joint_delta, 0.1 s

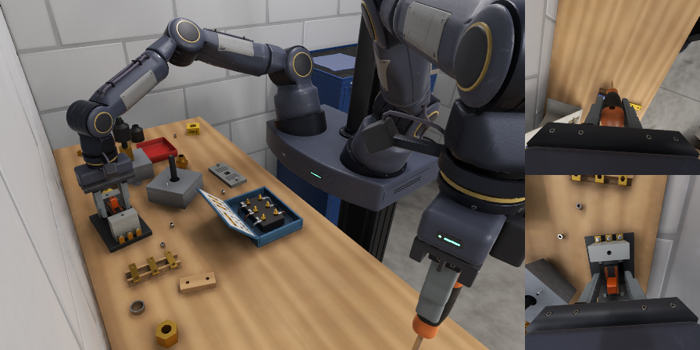R joints 1 71 24 48 -45 72 111, 653 -119 913, 0 0 -100, 100 6 0, 44. L joints 3 42 -66 49 27 91 51, 488 539 1144, 0 0 -100, -98 -21 0, 33. Torso joints 577. Base. Camera 762 628 1425, -49 -69 -53, -81 58 0

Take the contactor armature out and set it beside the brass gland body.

R499501500498500501499500 L500500500500500500500468 B500500500
